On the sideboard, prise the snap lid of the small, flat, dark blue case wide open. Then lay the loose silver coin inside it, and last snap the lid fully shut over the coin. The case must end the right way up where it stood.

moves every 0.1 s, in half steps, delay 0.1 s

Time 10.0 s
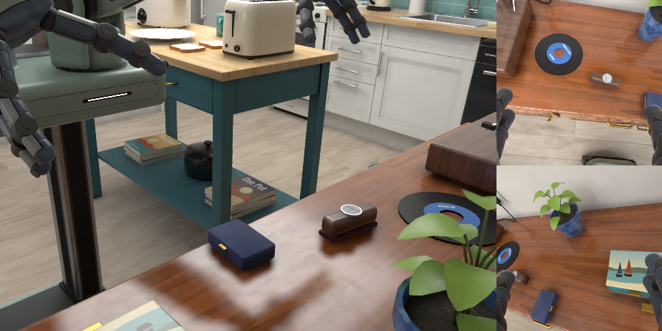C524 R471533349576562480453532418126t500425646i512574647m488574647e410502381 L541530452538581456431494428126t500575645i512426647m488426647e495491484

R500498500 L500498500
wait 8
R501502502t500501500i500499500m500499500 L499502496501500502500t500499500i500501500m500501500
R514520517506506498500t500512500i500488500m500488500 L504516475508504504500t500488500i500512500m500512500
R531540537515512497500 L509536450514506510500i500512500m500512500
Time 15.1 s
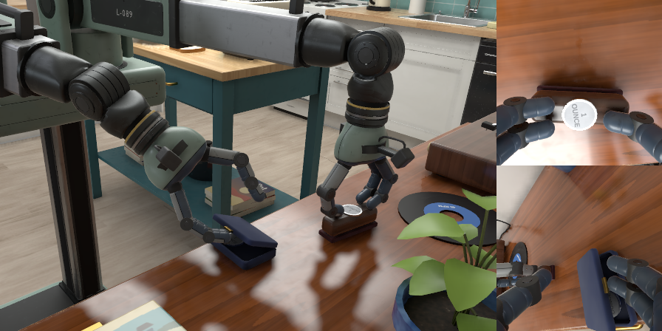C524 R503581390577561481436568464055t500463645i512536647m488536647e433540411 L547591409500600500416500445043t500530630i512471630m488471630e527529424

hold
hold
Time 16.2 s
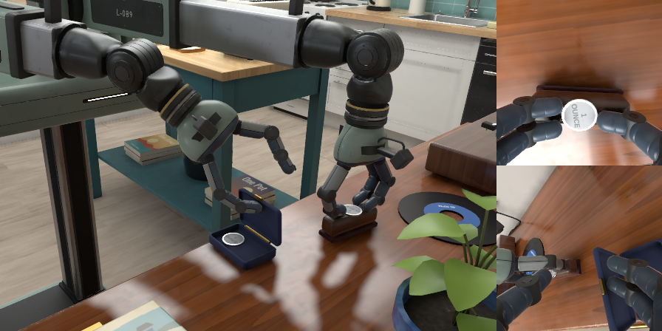C524 R513575398576562481436568464055t500463645i512536647m488536647e442535417 L547592409500600500416500445029t500524629i512478630m488478630e526530424

R507496507 Li500504500m500504500
R490490497 Li500504500m500504500
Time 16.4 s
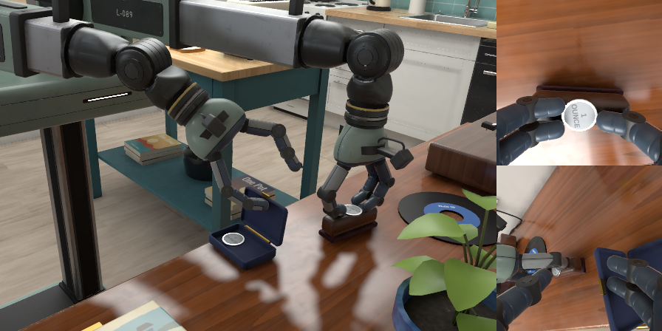C524 R515575399577562481436568464055t500463645i512536647m488536647e444535418 L547592409500600500416500445028t500525629i512480630m488480630e526530424

R474480484 Li500504500m500505500
R449468460 Li500504500
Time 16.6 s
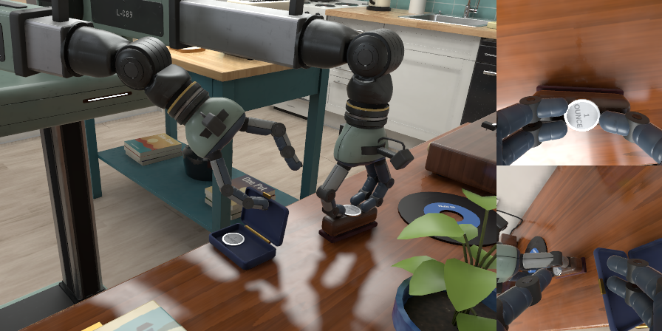C524 R514574399577561481436568464055t500463645i512536647m488536647e443534418 L547592409500600500416500445027t500527629i512483630m488483630e526530424

R431460436 Li500504500m500505500
R432464425 L499500498t500498500i500499500m500500501
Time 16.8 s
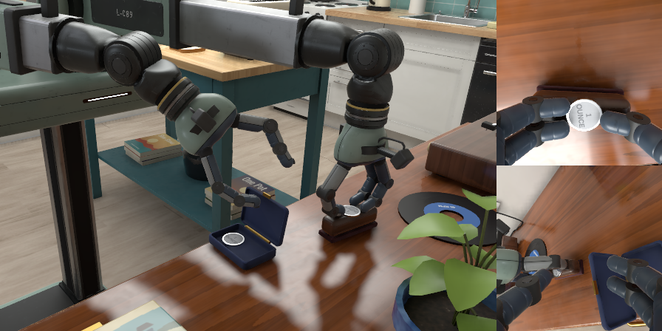C524 R511572396577561481436568464055t500463645i512536647m488536647e441533417 L547592409500600500416500445026t500527629i512484630m488484630e527530424

R445476429 Lt500494499i500501499m500501499
R469488449 Lt500492498i500502498m500502498
